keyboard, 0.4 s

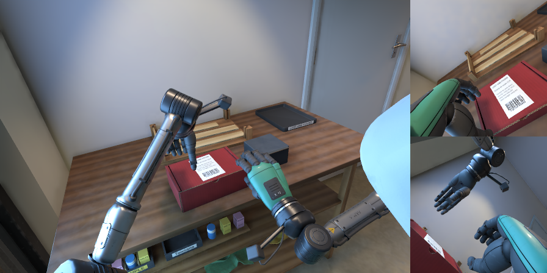R 67 366 468, -25 36 90, -28 -92 29, 35, tips 15 22 125, 21 72 126, 4 72 125, -12 73 122, -27 74 109. L -81 340 517, 4 100 6, 40 4 -92, 66, tips 15 -6 124, 21 -87 125, 4 -88 126, -13 -88 122, -28 -90 109. Base. Camera 507, -5 48 88, 100 10 0

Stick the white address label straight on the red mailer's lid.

esc
